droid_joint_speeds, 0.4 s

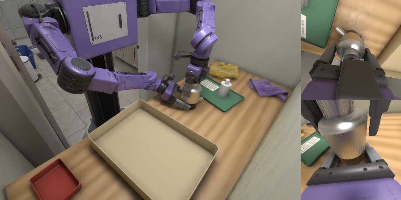R joints 74 7 65 94 -29 70 89, 517 144 22, 81 47 -35, 50 -87 0, 77. L joints 99 38 73 96 -56 -94 94, 519 146 97, 0 0 -100, 17 -99 0, 87. Torso joints 662. Camera 798 -373 511, -54 52 -66, 68 73 2

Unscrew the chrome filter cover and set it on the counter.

[0.02, 0.01, 0.01, 0.02, 0.02, 0.01, -0.02, 0.28, -0.21, 0.04, 0.29, 0.01, -0.05, -0.24, -2.05, 0.07, -0.010]
